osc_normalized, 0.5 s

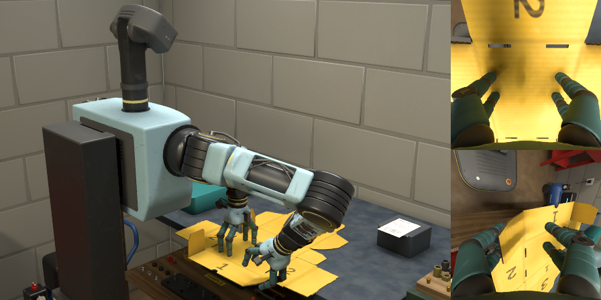R 304 -170 892, -2 61 -79, -3 79 61, 59, tips 19 -38 131, 19 37 131, -19 37 131, -19 -38 131. L 409 23 866, 0 0 -100, 100 4 0, 91, tips 19 53 131, 19 -54 131, -19 -53 131, -19 53 131. Base. Camera -670 -1120 1669, 64 71 -30, 74 -67 -1

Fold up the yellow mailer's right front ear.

[-0.011, 0.392, 0.123, 0.000, 0.000, 0.000, -0.08, 0.000, 0.000, 0.000, 0.000, 0.000, 0.000, 0.000, 0.000, 0.000, 0.000, -0.006, 0.004, 0.000, 0.000, 0.000, 0.000, 0.000, 0.000, -0.58, -0.006, -0.001, -0.003, 0.000, 0.000, 0.000, 0.000, 0.000, 0.000, 0.000, 0.000, 0.000, 0.000, 0.000, 0.000]
